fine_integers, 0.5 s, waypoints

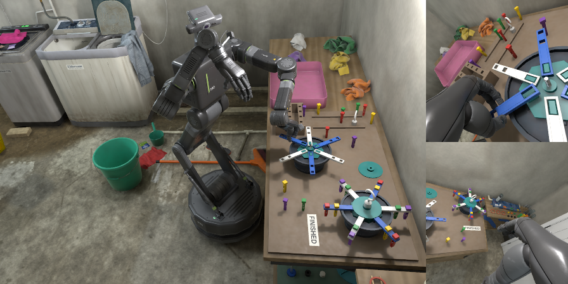R 433 -261 600, 0 0 -100, 100 0 0, 96, tips 15 -12 123, 21 106 124, 4 106 125, -13 107 122, -28 104 102. L 475 73 140, -1 0 -100, 8 -100 0, 16, tips 15 -32 124, 24 -63 125, 6 -63 125, -10 -43 56, -22 -42 51. Base. Camera 1181 -1107 1352, -55 51 -66, 74 66 -12
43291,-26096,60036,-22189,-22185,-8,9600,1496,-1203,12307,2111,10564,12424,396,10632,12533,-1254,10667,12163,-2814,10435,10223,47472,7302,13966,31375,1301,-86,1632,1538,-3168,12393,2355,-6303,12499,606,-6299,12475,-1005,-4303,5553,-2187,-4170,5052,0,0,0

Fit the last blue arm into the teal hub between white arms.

43275,-26116,60039,-22186,-22180,-15,9600,1492,-1200,12307,2112,10562,12425,393,10631,12533,-1256,10665,12164,-2816,10434,10224,47441,7221,12938,31468,1258,20,130,1732,-5087,11763,2260,-5334,12200,613,-5333,12095,-1018,-4330,5533,-2118,-4088,5105,8,-24,0
